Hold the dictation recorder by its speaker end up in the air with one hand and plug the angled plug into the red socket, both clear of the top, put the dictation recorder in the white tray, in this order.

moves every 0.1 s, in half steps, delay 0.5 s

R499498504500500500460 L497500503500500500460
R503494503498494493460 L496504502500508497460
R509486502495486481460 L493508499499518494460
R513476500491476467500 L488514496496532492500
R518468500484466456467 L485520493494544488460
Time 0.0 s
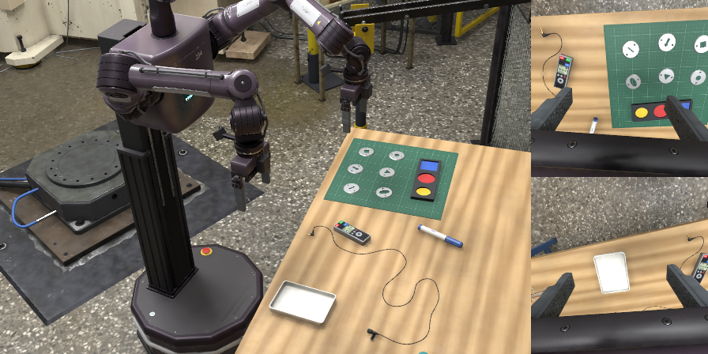C536 R477749576500600500549500587110e404670596 L548753662500600500549500587110e503677724

R522466502478460448500 L485524490495552483460
R523464506473456444500 L484526487494556482467
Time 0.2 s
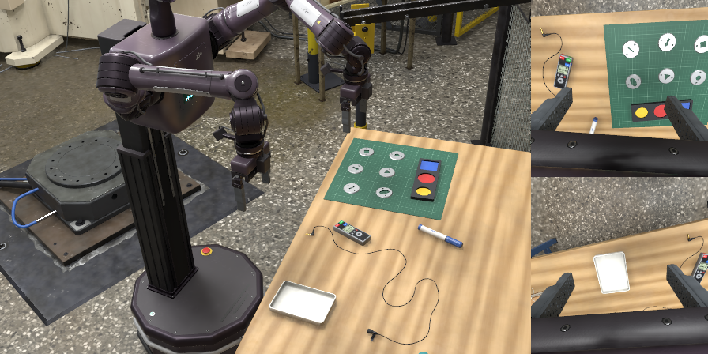C536 R477749576500600500549500587110e404670596 L548753662500600500549500587110e503677724

R522466508466456444500 L484528485492558481500e514508524
R521468509460456444500 L485530483494558479500
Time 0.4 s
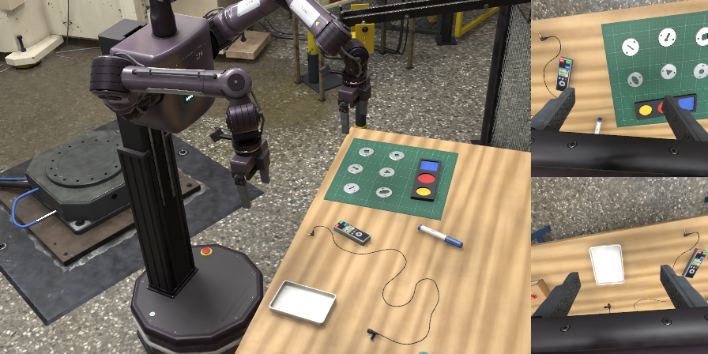C536 R478748576507600499544498590095e399670594 L548754661502600500555499584103e503676725

R518472510458458447500 L484530485494558479500
R516474508452462448500 L483528483495558478500
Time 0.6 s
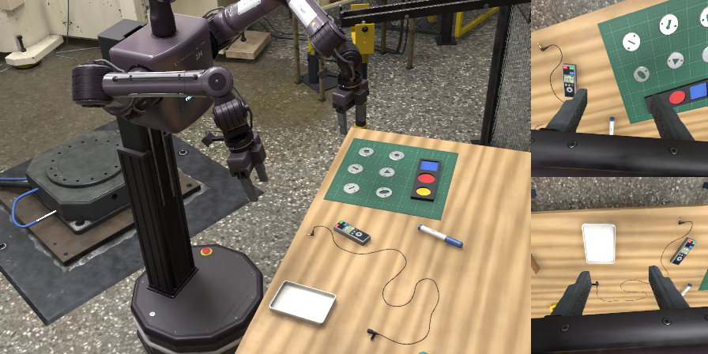C536 R481743575529596494528498596062e389673592 L546758660508600497572497570067e504676728

R515478510446466449500 L483528483495558478500e512510517
R516482513442468450500e469672529 L483526483495558478500e516518518
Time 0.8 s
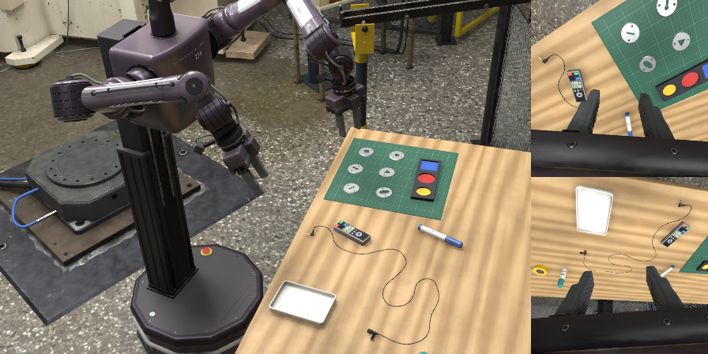C536 R483739576550586491511504599062e376680589 L544761658514599492585492552041e505675731

R518484512438474452500 L483526483495556475500
R518488510435480453500 L481528485496556473500
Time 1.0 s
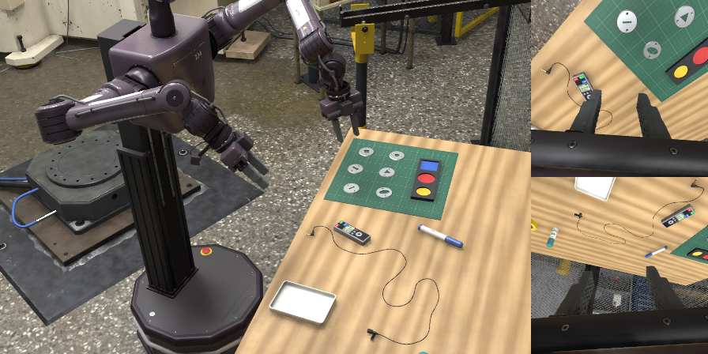C536 R486736577569572488497519598062e366693586 L543764655519597486594486532042e506676734

R518488507433488453500 L480528486499556473500e514522509
R522494505433496453500 L480528484502556473500e523536513
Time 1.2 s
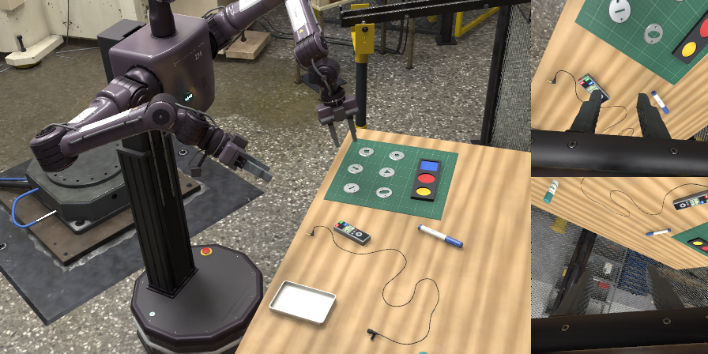C536 R487734577580559487490534594062e359711585 L541767654523596482597480516042e507676736

R532500505431504454500 L481526482502556473500e522538511
R542504503429512457500e549558509 L483526483502556473500e520538511
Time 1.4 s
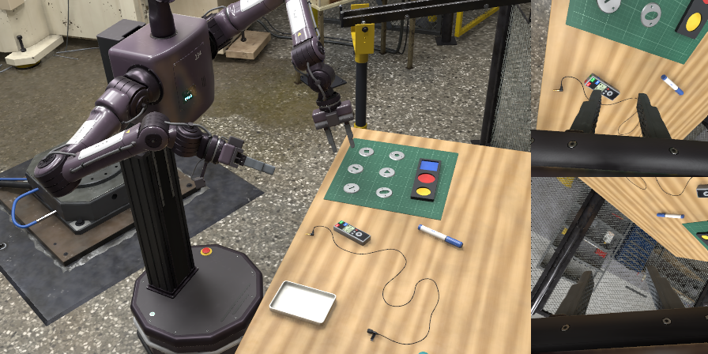C536 R490732578593534487489561579062e355731588 L539770651527592472595469489042e508678739

R555514499431524467500e580580513 L481526485503556471500e515532510
R574526498438538478500e606588522 L480526486502558468500e515532510
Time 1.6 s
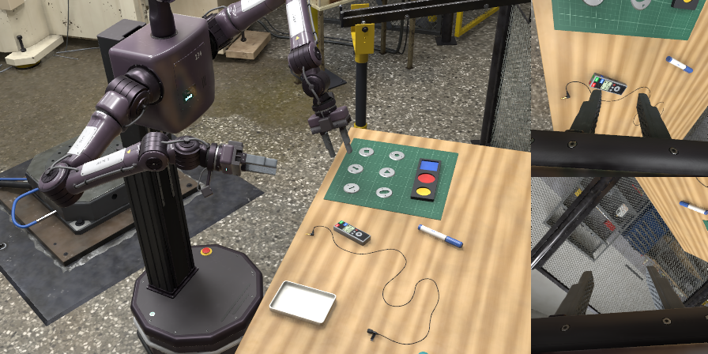C536 R492730579598513488497579561062e353744594 L537774649530589465586459470042e509678740

R586538503450542495500e615576524 L480522486502558468500e511524506
R595552507463542517500 L479520488504556470500e509526505
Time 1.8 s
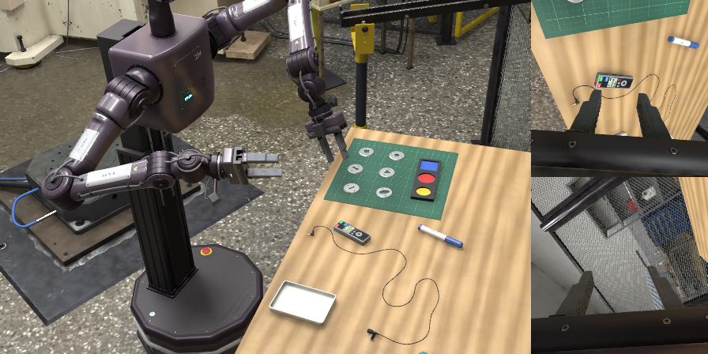C536 R495729579599492487512591538062e352751598 L534777647531586460573451452042e511682742

R595562510474536535500 L477518487504556470500e512532507
R590570514481530549500 L477518487502556468500e512536510
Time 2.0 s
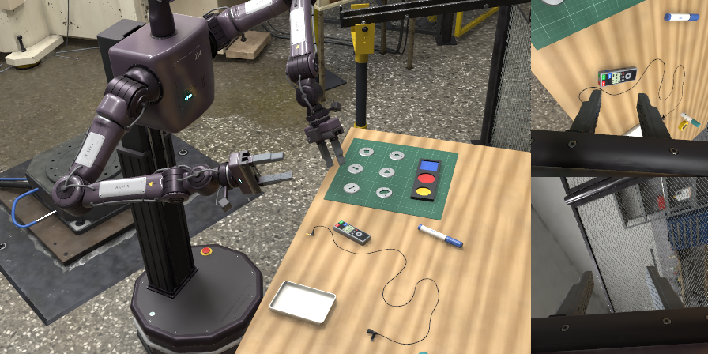C536 R500730579595474485528595512062e357757599 L533780644530583454555445437042e514686743

R580578516487522557500 L480514486502556468500e509530508
R570584521489516564500 L480512486502556468500e508528509
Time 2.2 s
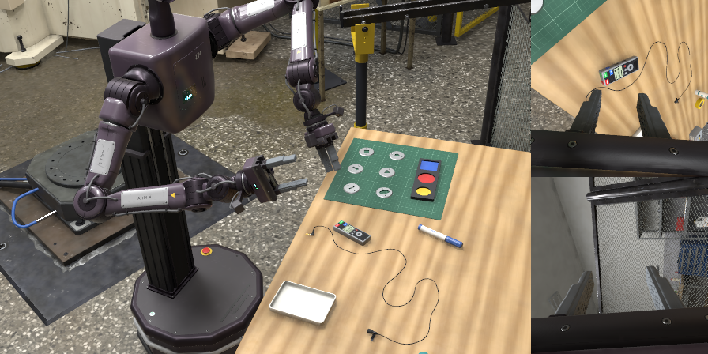C536 R509734578590464477534593486062e368767602 L531783642529580448533441426042e515689744

R561584526491508568500 L480510486501556467500e508528506
R554586531496500569500 L479512488500554469500e506526505
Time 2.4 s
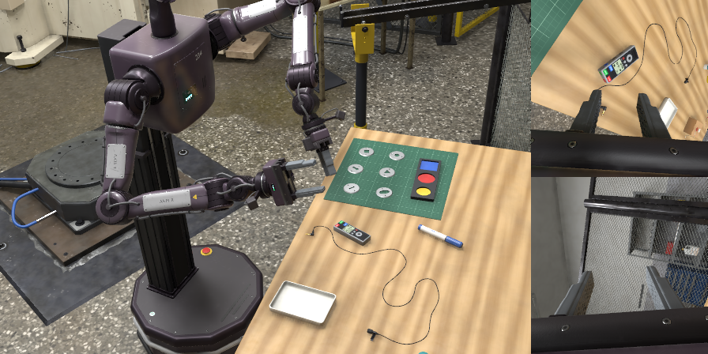C536 R520740579589468467522593471062e380773604 L528785641527578444509440421042e516692745

R543586535497496570500 L479516488498554467500e508536506
R534584541497490573500 L480524489498556467500e507540504
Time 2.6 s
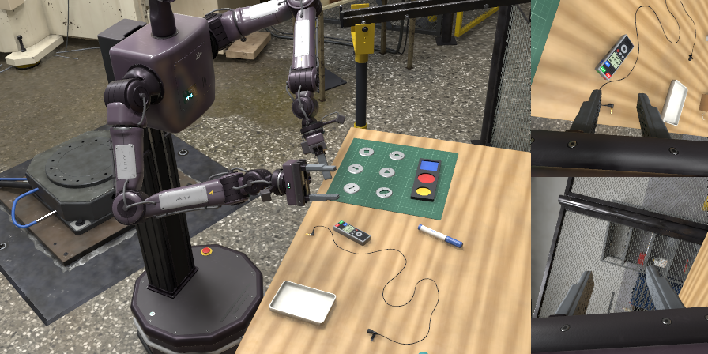C536 R530748580590483459501593463062e390775606 L526788639524576439485441421042e517695746

R525580546500484572500 L482526490498556467500e506536499
R515576548502480571500e591494556 L481528492497554466500e504532495
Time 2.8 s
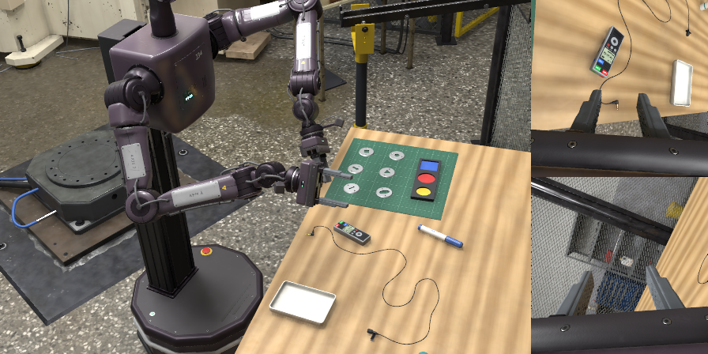C536 R536755582590499456482590461062e399775607 L525789638520574436467444424042e518698747

R508572550503476569500e596486566 L479526491494554467500e502534494
R503570554504474571500e599470565 L479526491494554467500e503532490
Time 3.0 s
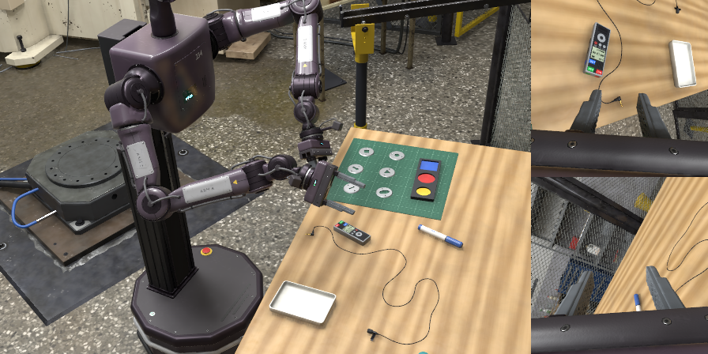C536 R544767586586526455454579459062e407774607 L522791636514572432440451436042e519701748

R497564554505472566500 L480524489492552468500e501526483
R491554552508470560500 L481524492491548470500e500524484
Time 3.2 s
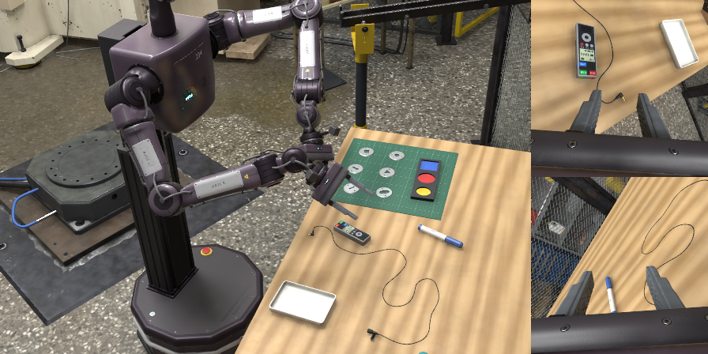C536 R547776591577549459436563455062e415772608 L520794634508570429422460452042e520705749

R489542542508474550500 L484520495492540475500e500524490
R489532535507480539500 L488514496494530482500
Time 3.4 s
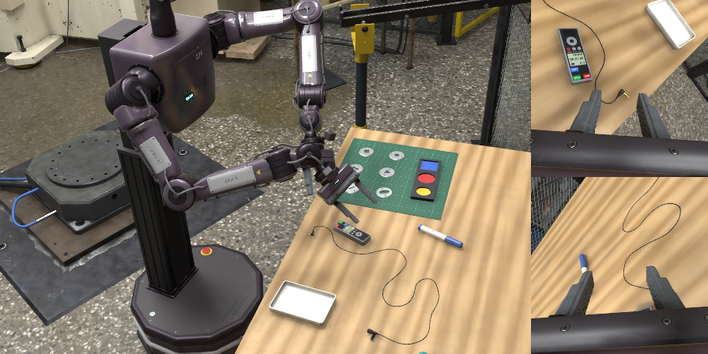C536 R549785596564568465425544450062e424771614 L518797633502568427409470470042e520708749

R492514519504488524500 L493504496494518488500
R492506506 L493504499
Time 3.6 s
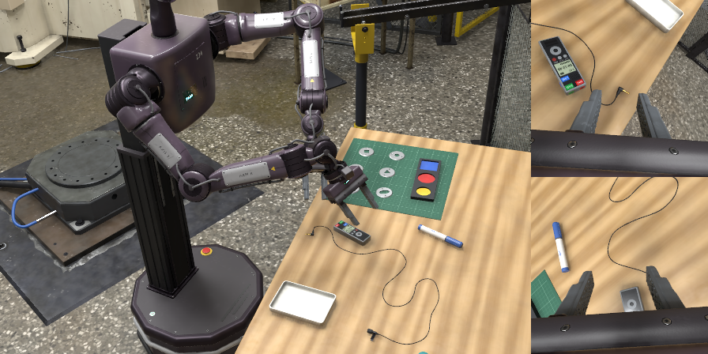C536 R550793602547584472422524442062e435769621 L516800632495567426402482490042e520711748

R494498501 L496498499500502500500
L497498500
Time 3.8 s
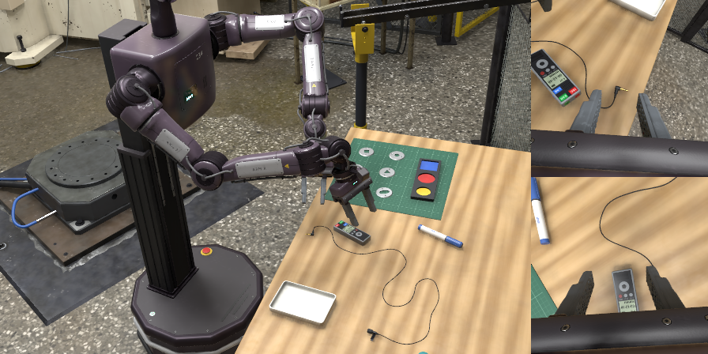C536 R549799608530593479425509434062e444763627 L514803631489565425401493508042e520714746

hold
hold
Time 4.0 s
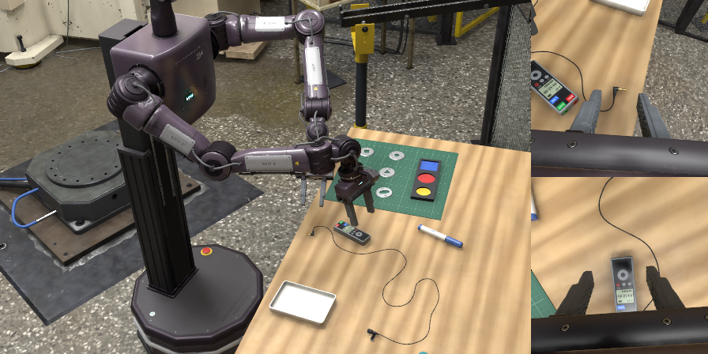C536 R548802611519597482429501429062e449757630 L513804630486564425402499518042e520715746

hold
hold
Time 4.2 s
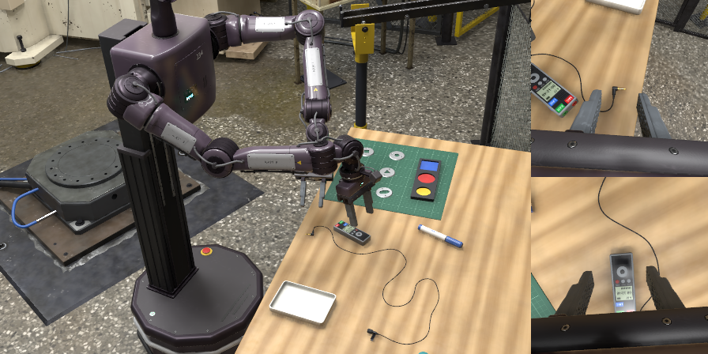C536 R548802611517597483430499429062e451755631 L513804630485564425402500520042e520716745

R493496499 L497498500
hold
R494496501
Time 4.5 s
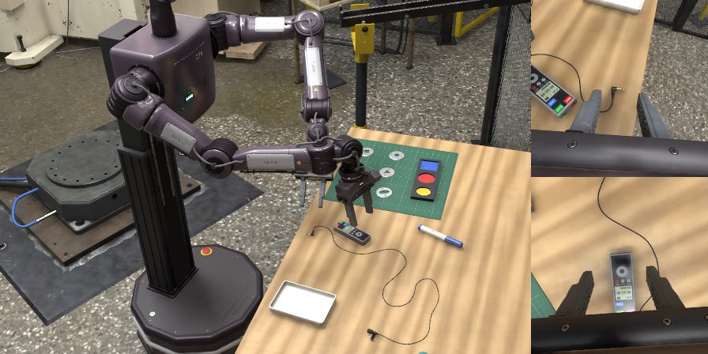C536 R548802611517597483430500429062e451756631 L513804630485564425402500520042e520716745

L497498500
hold
R497504500 L497500497500500500476
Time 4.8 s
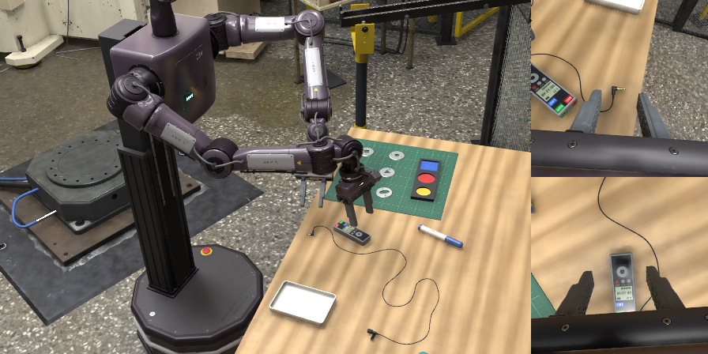C536 R548802611517597483430500429062e451756630 L513804630485564425402500520042e520716745

R498518499 L496510489
R501536496 L498522477
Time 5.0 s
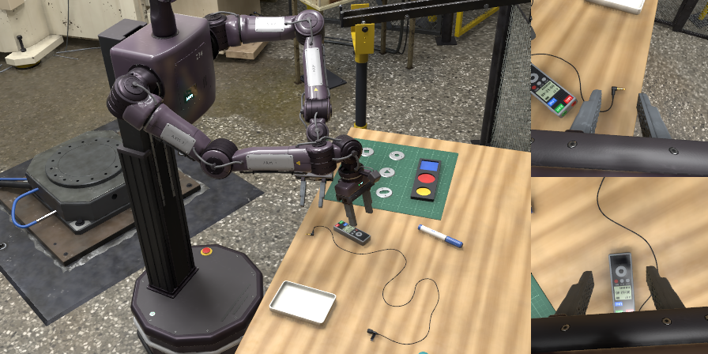C536 R548802611517597482430500429062e450756630 L513804630485564425402500520042e520716745

R502552494502500501500 L498534465500500497500
R504556493 L497542459
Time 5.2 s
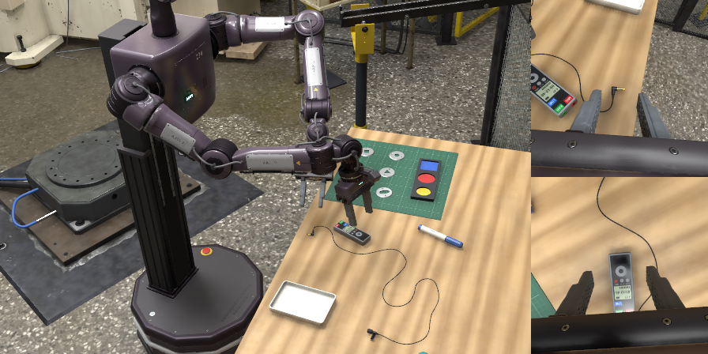C536 R547802611517597483430500429062e450756630 L513804630485564425402500520042e520716745

R501548496 L498542465
R496538499 L498536477500498500500
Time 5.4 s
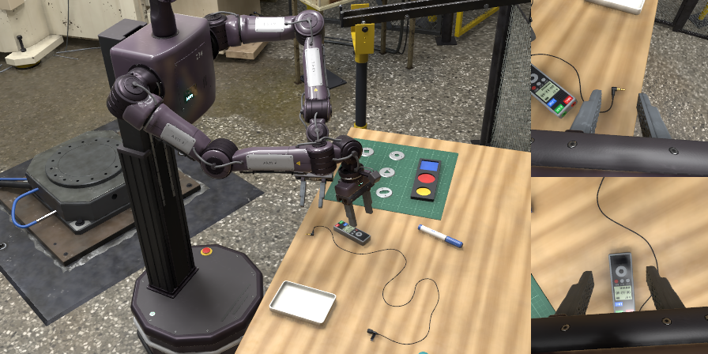C536 R548803611517597483430500429062e450756630 L513805630485564425402500520042e520716745

R496524502 L498524490
R495514503 L498514499
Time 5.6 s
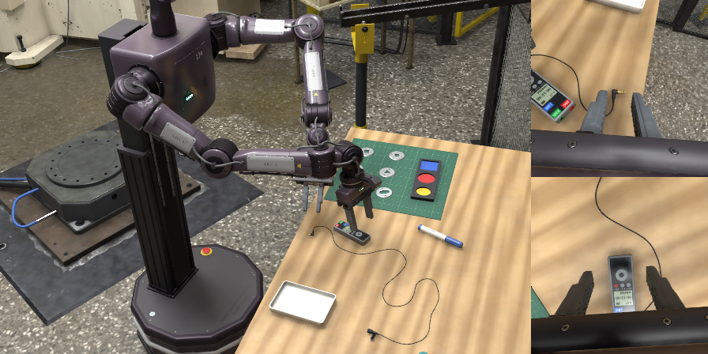C536 R548807611517597483430500429062e451755630 L513807628484564425402499520028e520718742

R495506503
L499502502
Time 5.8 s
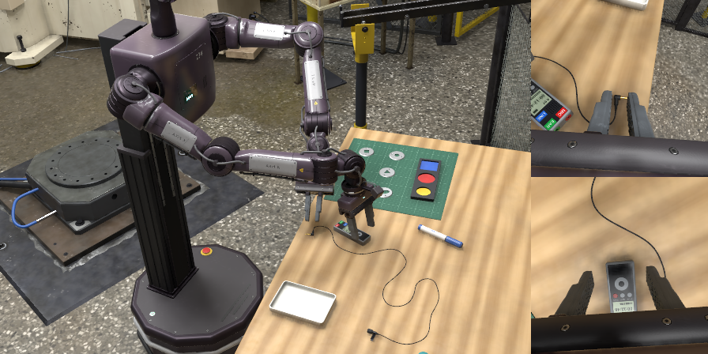C536 R549815610516597483430500429062e452754630 L513813622485564425402500520018e519722737

hold
hold
